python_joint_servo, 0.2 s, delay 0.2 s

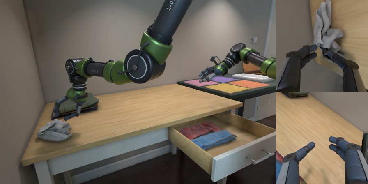R joints 17 -8 114 52 -104 16, 516 -182 1000, 74 39 -55, 63 -69 36, 36, tips 0 -27 145, 12 26 147, -12 26 146. L joints 34 25 70 -1 -93 45, 544 613 912, 12 65 -75, -14 -74 -66, 25, tips 0 21 145, 12 -20 147, -12 -21 146. Torso joints 721. Base. Camera -201 533 1184, 90 -36 -26, -38 -92 -5
right.servo_j([0.303, -0.132, 1.994, 0.901, -1.820, 0.273])
right.gripper.move(0.036)
right.move_thumb(0.000, -0.027, 0.145)
right.move_index(0.012, 0.026, 0.147)
right.move_middle(-0.012, 0.026, 0.146)
left.servo_j([0.592, 0.430, 1.221, -0.017, -1.628, 0.794])
left.gripper.move(0.025)
left.move_thumb(0.000, 0.021, 0.145)
left.move_index(0.012, -0.020, 0.147)
left.move_middle(-0.012, -0.021, 0.146)
torso.move(0.721)
base.move(0.000, 0.000, 0.000)

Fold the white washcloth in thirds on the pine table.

right.move_index(0.012, 0.026, 0.146)
left.servo_j([0.599, 0.507, 1.135, 0.082, -1.674, 1.148])
left.gripper.move(0.026)
left.move_thumb(0.000, 0.022, 0.146)
left.move_index(0.012, -0.021, 0.147)
